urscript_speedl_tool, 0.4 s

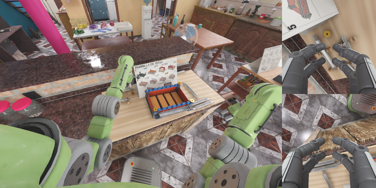R 523 554 245, 0 100 0, -100 0 -10, 14, tips 18 -15 147, 18 15 147, -18 15 147, -18 -15 147. L -98 578 560, -2 99 17, -19 16 -97, 14, tips 18 15 146, 18 -15 147, -18 -15 146, -18 15 146. Base. Camera 1665, 0 78 63, 100 0 0

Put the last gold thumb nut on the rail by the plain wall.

speedl(in_tool([0.000, 0.000, 0.000, 0.00, 0.00, 0.00]), a=5) # right
rq_move(227) # right
set_thumb([0.000, 0.000, 0.000]) # right
set_index([0.000, 0.000, 0.000]) # right
set_middle([0.000, 0.000, 0.000]) # right
set_ring([0.000, 0.000, 0.000]) # right
speedl(in_tool([0.016, -0.025, 0.180, 0.01, 0.00, -0.57]), a=5) # left
rq_move(226) # left
set_thumb([0.000, 0.000, 0.000]) # left
set_index([0.000, 0.000, 0.000]) # left
set_middle([0.000, 0.000, 0.000]) # left
set_ring([0.000, 0.000, 0.000]) # left
set_base([0.000, 0.000, 0.000])
